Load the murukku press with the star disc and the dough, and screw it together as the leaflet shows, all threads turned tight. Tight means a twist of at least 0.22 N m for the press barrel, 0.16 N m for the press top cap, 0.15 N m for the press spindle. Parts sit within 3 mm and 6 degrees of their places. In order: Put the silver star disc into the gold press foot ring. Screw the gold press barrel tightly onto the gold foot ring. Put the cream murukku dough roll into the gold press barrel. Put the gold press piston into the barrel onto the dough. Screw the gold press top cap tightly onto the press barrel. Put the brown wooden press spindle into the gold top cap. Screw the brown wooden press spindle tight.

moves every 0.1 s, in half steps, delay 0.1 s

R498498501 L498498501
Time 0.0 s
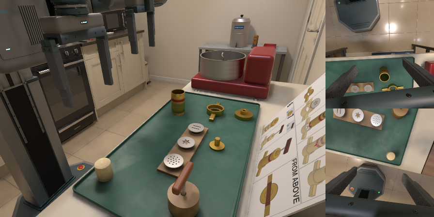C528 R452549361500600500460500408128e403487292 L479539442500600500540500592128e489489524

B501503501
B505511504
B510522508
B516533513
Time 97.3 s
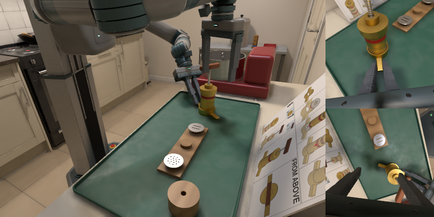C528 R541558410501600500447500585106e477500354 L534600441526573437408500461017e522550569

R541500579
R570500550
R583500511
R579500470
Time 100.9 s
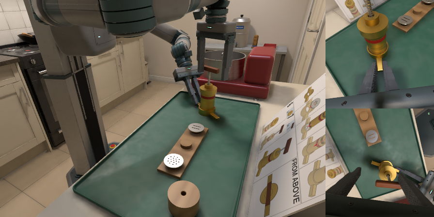C528 R540560419500600500447500585106e482501359 L534600441526573437408500461017e523550568

R584500491
R567500451
R541500422
R501498412
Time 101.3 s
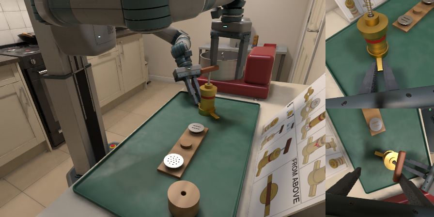C528 R554560421499600500446499584106e489501367 L534600441526573437408500461017e523550568

R462498418
R431498449
R412500482
R416500526
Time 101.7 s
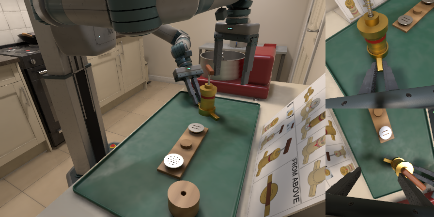C528 R549560407500600500447500585106e479501356 L534600441526573437408500461017e523550568

R430502559e497500497
R467500583
R504500590
R544500575
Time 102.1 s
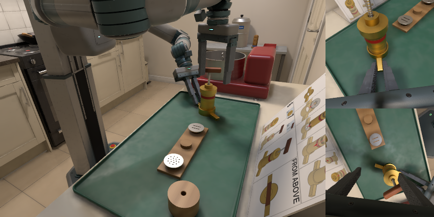C528 R539561414501600500447501585106e478501355 L534600441526573437408500461017e523550568

R570500550
R575500518
R563498497
R523498500
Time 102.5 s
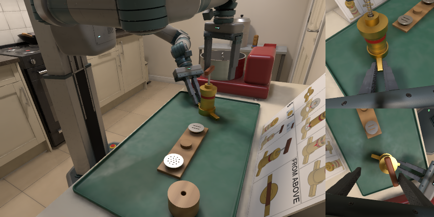C528 R549561424499600500447500585106e487501365 L534600441526573437408500461017e523550568

R480498516
R439498530
R414498528
R428498519
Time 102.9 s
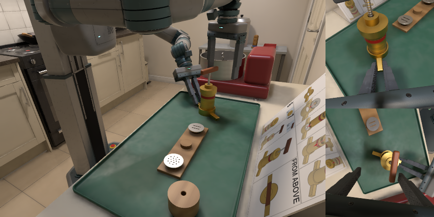C528 R549561425500600500447500585106e488501366 L534600441526573437408500461017e523550568

R454498509
hold
hold
hold
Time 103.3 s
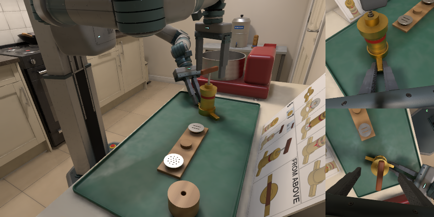C528 R540561427501600500447500585106e485502362 L534600441526573437408500461017e523550568

R499496503500496500460
R499496503500492500460
R499496503500492500460
R499496503500496500460
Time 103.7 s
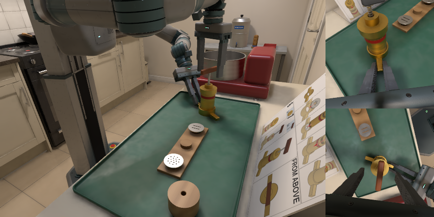C528 R540561427500600500445500584072e485502362 L534600441526573437408500461017e523550568

R498498501500498500461
R498498501
hold
hold
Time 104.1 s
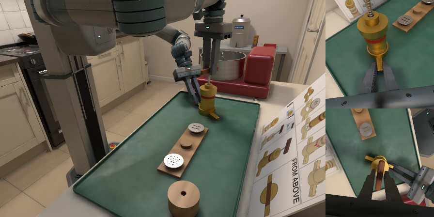C528 R540561427500600500443500582024e485502362 L534600441526573437408500461017e523550568

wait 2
R499498503500500500497
hold
R499498503500500500497
R498498501
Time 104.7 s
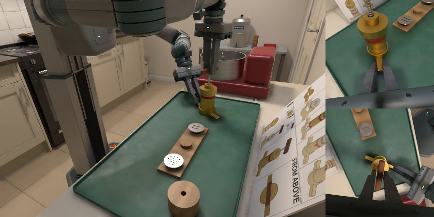C528 R540561427500600500443500582018e485502363 L534600441526573437408500461017e523550568

R498498501500500500497
hold
R498498501500500500497
hold
R498498501498522501500
R498498501498560501500
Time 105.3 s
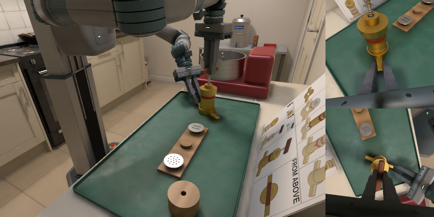C528 R540561427500600500443500582015e485502363 L534600441526573437408500461017e523550568

R498498501500596500500
R498498501500616500500
R498498501500622500500e500500500
R498498501500624500500
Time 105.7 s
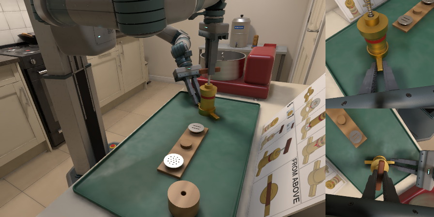C528 R540561427500600500484500599015e485502363 L534600441526573437408500461017e523550568

R498498501500624500500
R498498501500624500500
R498498501500612500500
R498498501498588501500
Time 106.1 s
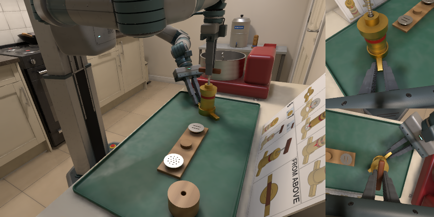C528 R540561427500600500553500585015e485502363 L534600441526573437408500461017e523550568

R498498501498568501500
R498498501500556500500
R498498501500554500500
R498500501500552500507
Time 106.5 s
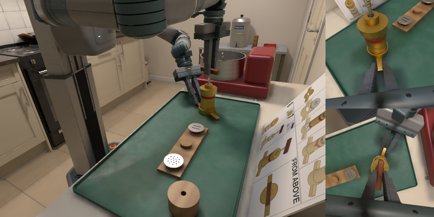C528 R540561427500600500585500553017e486503363 L534600441526573437408500462017e523550568

R498500501500552500500
R499500503500552500507
R499500503500544500500
R498498501500530500507
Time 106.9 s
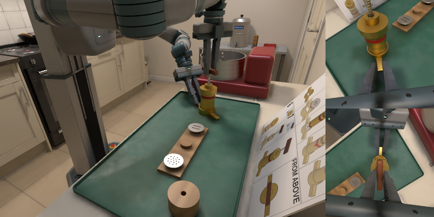C528 R540561427500600500596500527019e485503363 L535600441526573437408500462017e523550569

R498498501500516500507
R498498501500508500507
hold
R499498503500504500507
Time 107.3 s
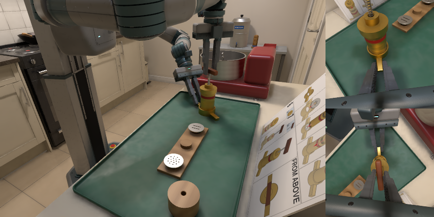C528 R540561427500600500599500516021e485504363 L535600442526573437408500462017e523550569

R499498503500504500539 L498498501500498500526
hold
hold
hold
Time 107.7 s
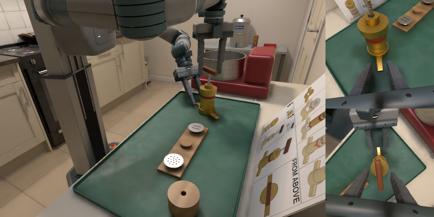C528 R540561427500600500599500514060e486504363 L535600441526573437408500462043e523550569

R498492501 L498496505
R498462501e503476501 L494482517
R495426498e502456499 L489464532
R488402485e493442492 L483446541e503484525
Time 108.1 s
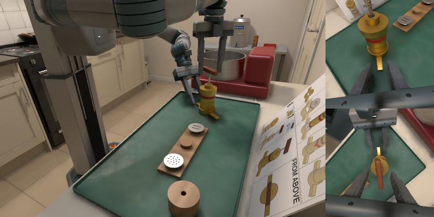C528 R540558427500600500599500514060e486503363 L534599443526573437408500461043e523550569

R476402466e478432476 L481438539e510468532
R465420443e457432459 L484434532e513462523
R458438428 L490430523e519452516
R465462443 L491428516
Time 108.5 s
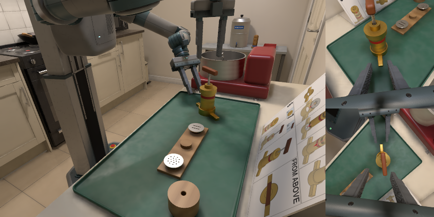C528 R536543421500600500599500514060e482492359 L532589449527573437408500461043e524546575

L492430514
L495450510
hold
hold
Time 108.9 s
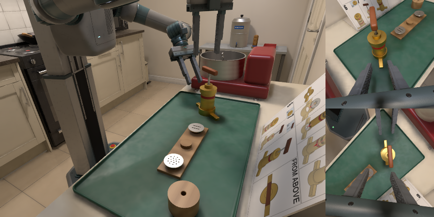C528 R533540415500600500599500514060e477488354 L531578451527573437408500461043e527539576

hold
hold
hold
R498498501
R498500501 L497498499
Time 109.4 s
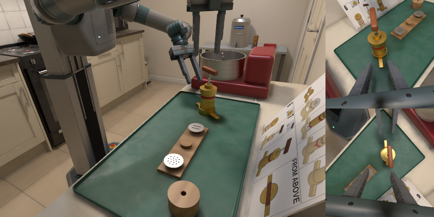C528 R533540415500600500599500514060e477488354 L531578451526573437408500461043e527539576

hold
hold
hold
hold
hold
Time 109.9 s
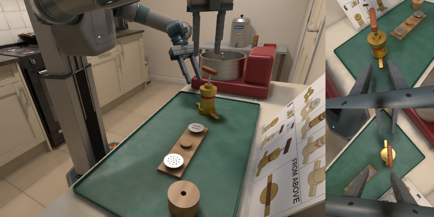C528 R533540415500600500599500514060e477488354 L531578451526573437408500461043e527539576

hold
hold
hold
hold
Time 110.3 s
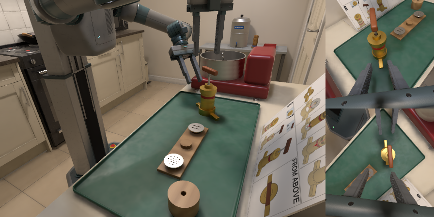C528 R533540415500600500599500514060e477488354 L531578451526573437408500461043e527539576

hold
hold
hold
hold
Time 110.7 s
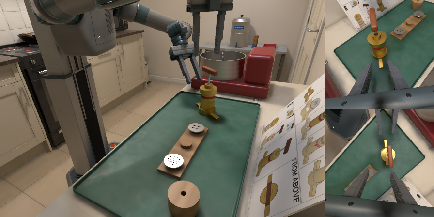C528 R533540415500600500599500514060e477488354 L531578451526573437408500461043e527539576

done
